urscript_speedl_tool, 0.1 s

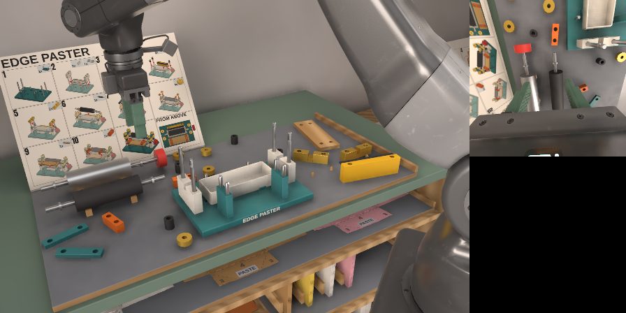R -208 339 766, 1 100 0, 47 0 -89, 58. Base. Camera 1319, -2 48 88, 100 4 0

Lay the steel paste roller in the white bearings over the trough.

speedl(in_tool([-0.177, -0.130, 0.134, 0.00, 0.00, 0.00]), a=5)
rq_move(120)
set_base([0.000, 0.000, 0.00])
